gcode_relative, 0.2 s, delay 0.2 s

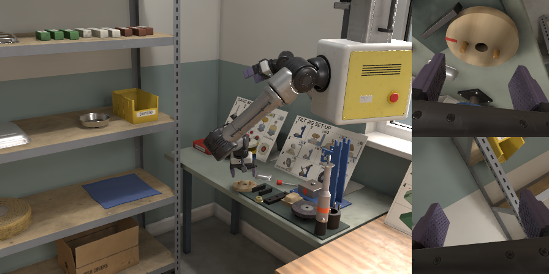R 526 204 503, 57 66 -49, -57 75 35, 94. L 399 274 79, 17 -23 -96, 44 89 -14, 85. Base. Camera -1289 994 888, 90 -28 -33, -29 -96 2

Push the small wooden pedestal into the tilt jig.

T2 G91 G1 X0.5 Y0.2 Z-0.4 A-0.2 B-0.4 C-0.3 S84.5
